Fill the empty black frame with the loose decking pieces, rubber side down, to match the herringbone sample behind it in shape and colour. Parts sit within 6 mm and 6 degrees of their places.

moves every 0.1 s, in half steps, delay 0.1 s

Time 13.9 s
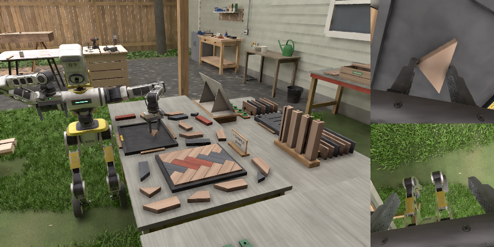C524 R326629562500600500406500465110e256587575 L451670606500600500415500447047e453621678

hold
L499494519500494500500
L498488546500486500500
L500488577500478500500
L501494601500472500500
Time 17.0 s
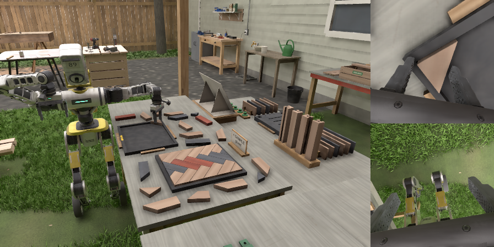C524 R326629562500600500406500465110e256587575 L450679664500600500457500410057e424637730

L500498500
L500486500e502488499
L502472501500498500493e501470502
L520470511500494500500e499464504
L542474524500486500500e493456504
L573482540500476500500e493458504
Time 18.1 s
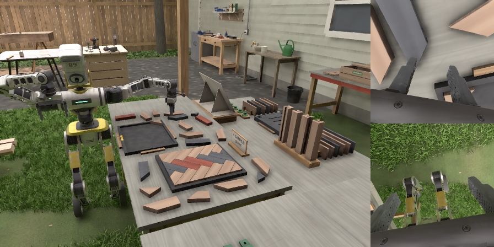C524 R326629562500600500406500465110e256587575 L481671681499600499492499400050e428626727

L611502563501464498500
L608502560501466498500
L595510553501470498500
L583520546502474499500
L564524536502478499500
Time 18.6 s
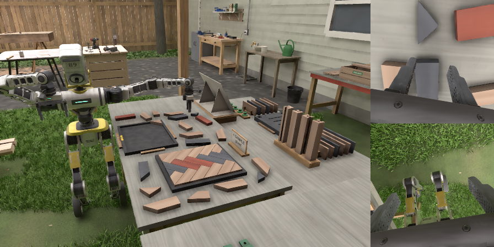C524 R326629562500600500406500465110e256587575 L510672697499600499523499403050e442626711

L544524525501484498500
L527518515501492498500
hold
hold
hold
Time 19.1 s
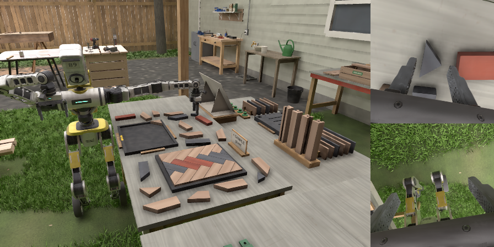C524 R326629562500600500406500465110e256587575 L518677702500600499533500405050e446628703

hold
L500516500500498500500
L498530501500496500500
L498522501
L498508499500500500460
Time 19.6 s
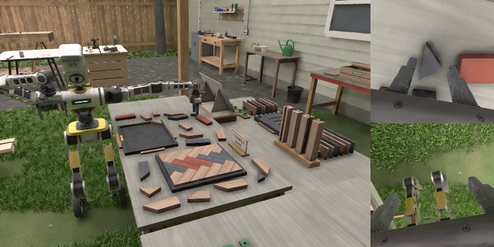C524 R326629562500600500406500465110e256587575 L518681702500600500534500406050e446628704

L499500498500500500460
L500500500500500500462
L500500500
L500496500
L500476500
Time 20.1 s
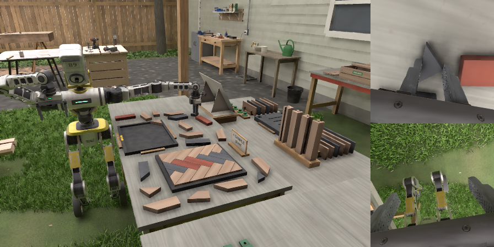C524 R326629562500600500406500465110e256587575 L518681702500600500534500406033e446628705

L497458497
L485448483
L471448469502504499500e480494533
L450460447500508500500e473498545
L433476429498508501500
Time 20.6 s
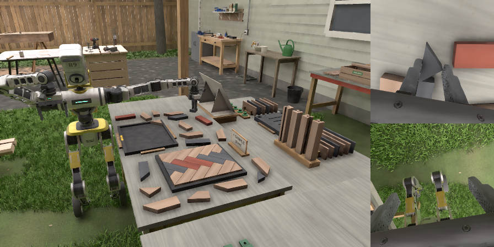C524 R326629562500600500406500465110e256587575 L513669697501600501532500405033e442626711

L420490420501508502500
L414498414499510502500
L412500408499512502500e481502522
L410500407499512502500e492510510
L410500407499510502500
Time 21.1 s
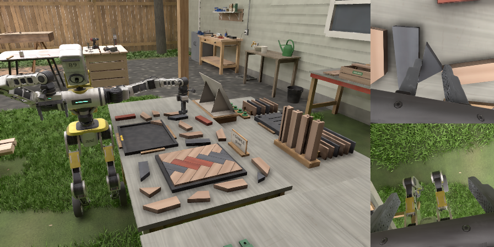C524 R326629562500600500406500465110e256587575 L490667674501600501523500403034e436626719

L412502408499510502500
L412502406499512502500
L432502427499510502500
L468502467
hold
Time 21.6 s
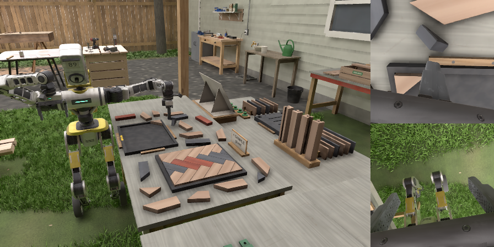C524 R326629562500600500406500465110e256586575 L469667652501600501514500401000e438626716

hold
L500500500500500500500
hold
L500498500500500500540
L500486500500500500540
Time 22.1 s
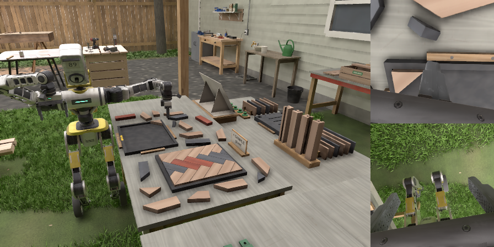C524 R326629562500600500406500465110e256586575 L469667652501600500514500401000e438626716

L500472500500500500540
L500466500500500500540
L500470500501500502540e503488495
L500482500501500502525
L500494500500500500500
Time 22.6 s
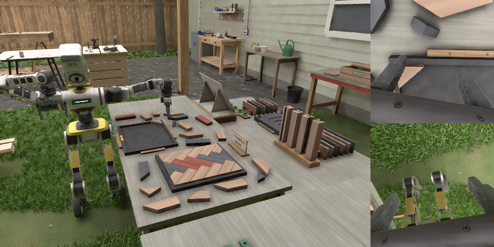C524 R326629562500600500406500465110e256586575 L469659652500600500514500401094e439624714

hold
hold
L503504503500486500460e497492503
L508510506500470500460e493484506
L513516511500450500460e490482509
